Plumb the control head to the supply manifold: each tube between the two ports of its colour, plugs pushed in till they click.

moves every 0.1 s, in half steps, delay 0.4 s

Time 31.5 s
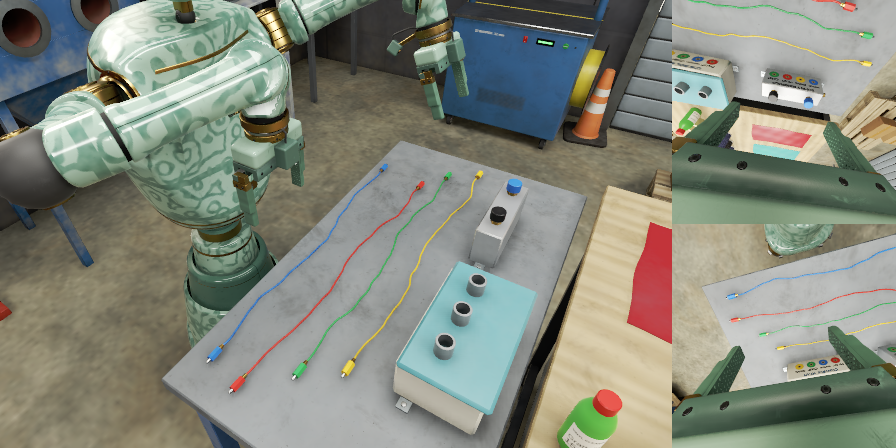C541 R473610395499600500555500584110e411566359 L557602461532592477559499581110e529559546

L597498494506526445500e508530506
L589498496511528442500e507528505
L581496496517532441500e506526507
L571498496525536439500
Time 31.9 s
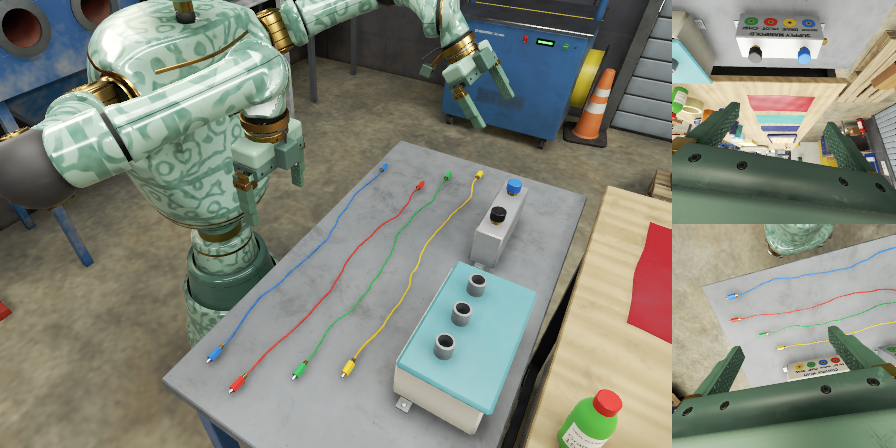C541 R473610395499600500555500584110e411566359 L582604457558574467566481573110e531564546

L559502497531540438500
L544510494537542436500
L531520493543544437500
L516532490550548439500
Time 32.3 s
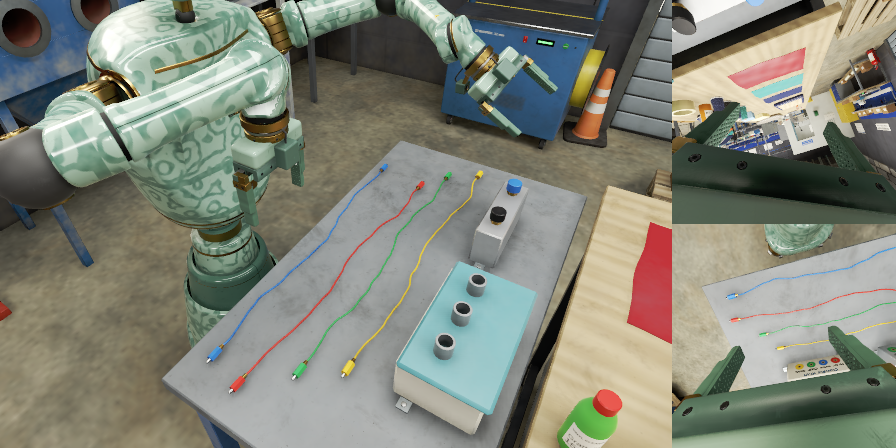C541 R473610395499600500554500584110e411566359 L601604456576550458565446553110e532570546

L499540486554552438500
L481542478558558439500
L462540470560566439500
L446536463562574439500
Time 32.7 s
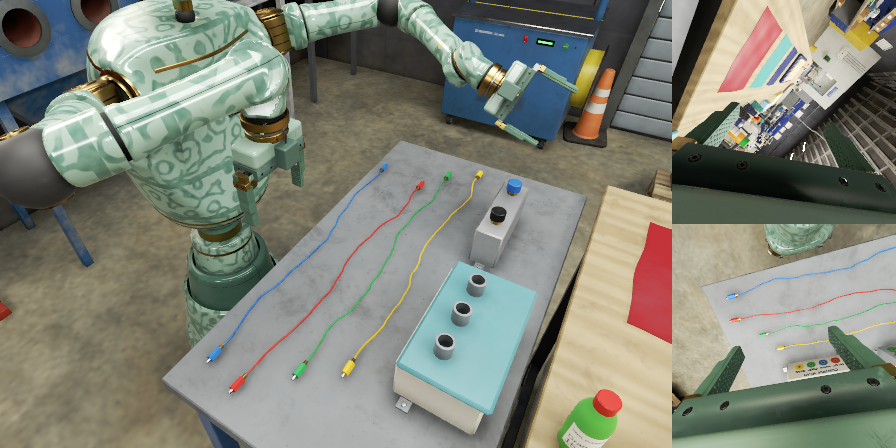C541 R473610395499600500555500584110e411566359 L609606454579530446547414520110e533577548

L437538465566576438500
L433544474566576438500
L436552488566576440500e503494485
L447562510569574443500e503496485
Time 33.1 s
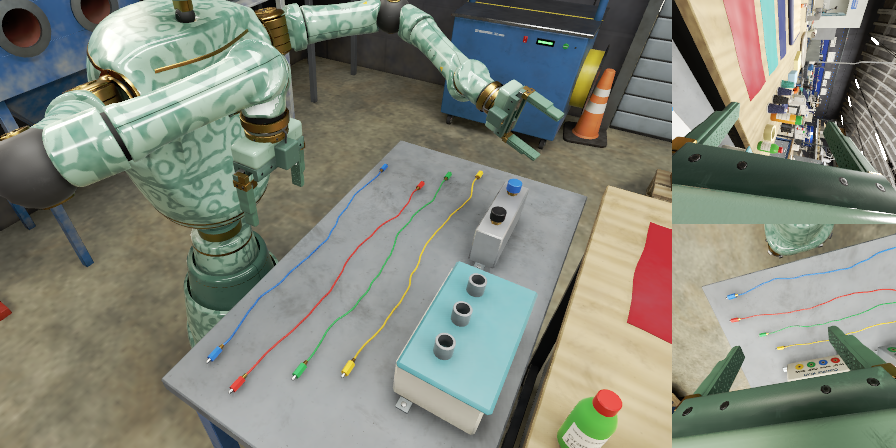C541 R473610395499600500555500584110e411566359 L604616449558526423492407463110e534581549

L460568530568570447500e503498485
L470568548567568452500e503496485
L483564561568562458500e501494485
L495558575568556464500e502492483
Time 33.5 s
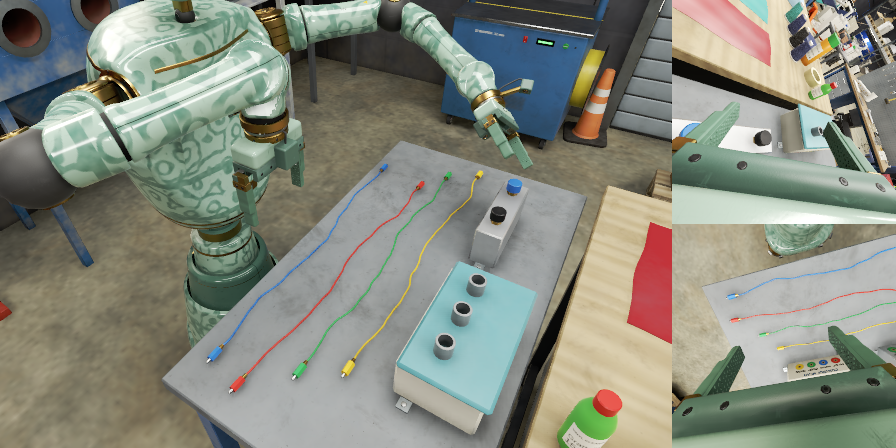C541 R473610395499600500555500584110e411566359 L591627444527547416430450449110e534580547

L507550585567554468500e500492484
L514536587564548473500e501496485
L519524590563542477500e501496485
L521516592560536482500e501492485
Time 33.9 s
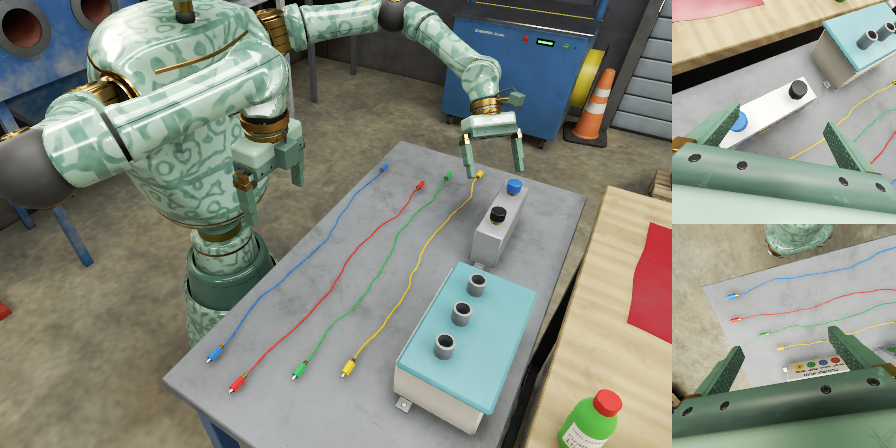C541 R473610395499600500555500584110e411566359 L586642456513578439402500479110e534579544

L525504589558532485500e499492488
L525494582553526488500e501494485
L524486577549520491500e499496488
L520482569545516492500e501498487
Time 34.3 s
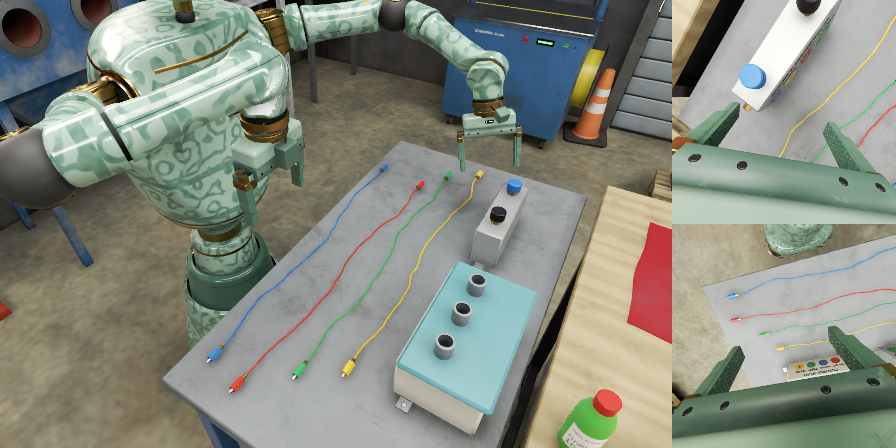C541 R473610395499600500555500584110e411566359 L589649475515596476404520520110e535578541

L518478561540514495500e500496490
L516476554534510496500e500494490
L513476546530508497500e500498492
L509478539526506498500e500498492
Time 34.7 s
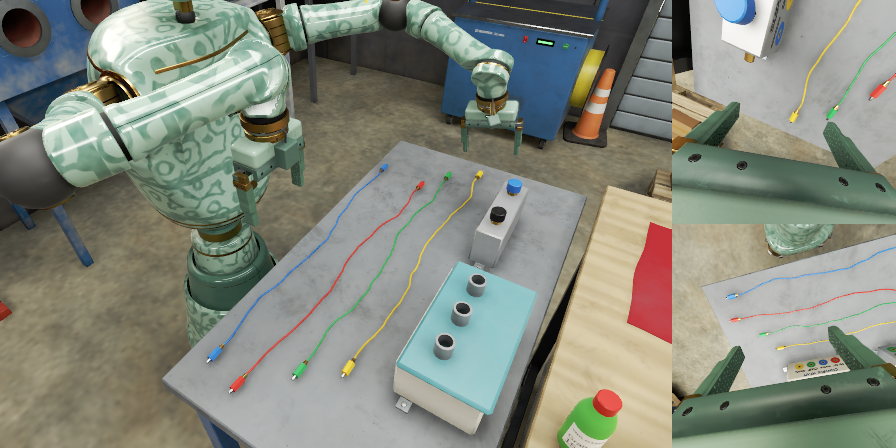C541 R473610395499600500555500584110e411566359 L594648491521598506411516542110e535577539

L507482531522504497500e501498494
L505484523518502498500e499498494
L502488518512502499500e501500496
L501492512508502498500
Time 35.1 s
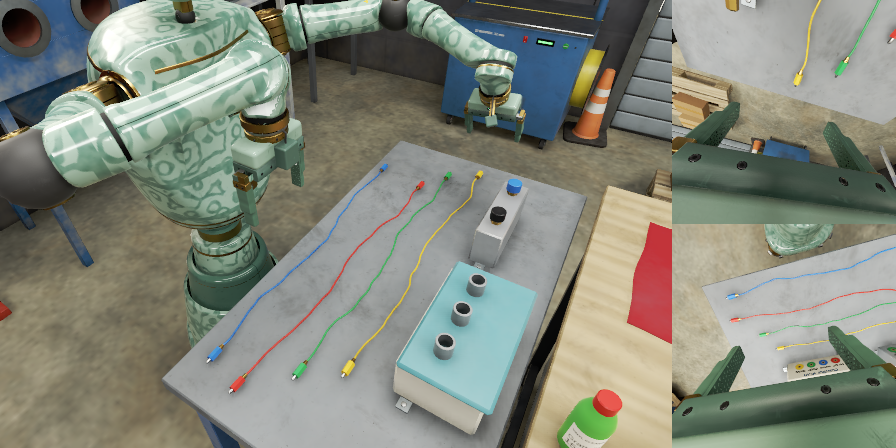C541 R473610395499600500555500584110e411566359 L598643504526592531416506553110e535576537

L499496506504500499500
hold
hold
hold
